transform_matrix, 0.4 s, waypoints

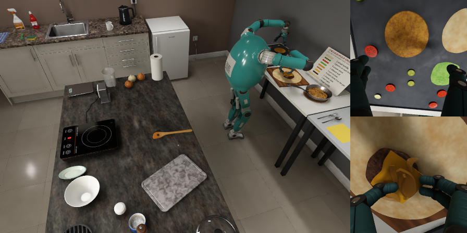R 378 -70 899, 7 -5 -100, -80 60 -9, 36, tips 0 -27 129, 12 26 130, -12 26 131. L 544 413 975, 0 0 -100, 22 -98 0, 126, tips 0 84 140, 12 -82 141, -12 -83 142. Base. Camera -1049 -1829 2151, 11 71 -69, 99 -16 0
right matrix: -0.598 -0.799 0.070 0.378 -0.802 0.595 -0.052 -0.070 0.000 -0.087 -0.996 0.899; gripper: 0.036; thumb: 0.000 -0.027 0.129; index: 0.012 0.026 0.130; middle: -0.012 0.026 0.131
left matrix: 0.976 0.217 0.000 0.544 0.217 -0.976 -0.001 0.413 0.000 0.001 -1.000 0.975; gripper: 0.126; thumb: 0.000 0.084 0.140; index: 0.012 -0.082 0.141; middle: -0.012 -0.083 0.142
base: 0.000 0.000 0.000

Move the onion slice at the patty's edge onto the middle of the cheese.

right matrix: -0.598 -0.800 0.047 0.370 -0.802 0.597 -0.030 -0.076 -0.004 -0.056 -0.998 0.927; thumb: 0.000 -0.028 0.129
left matrix: 0.976 0.217 0.001 0.545 0.217 -0.976 -0.001 0.413 0.000 0.001 -1.000 0.975; index: 0.012 -0.083 0.141; middle: -0.012 -0.083 0.141
